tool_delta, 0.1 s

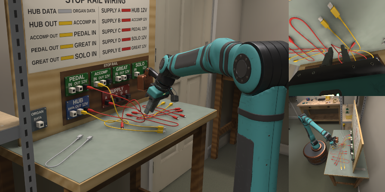R 27 434 1339, -37 88 28, -61 0 -79, 26. Base. Camera 1374, 0 27 96, 100 -1 0

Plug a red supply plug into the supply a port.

R499512504503496505500 B500500500
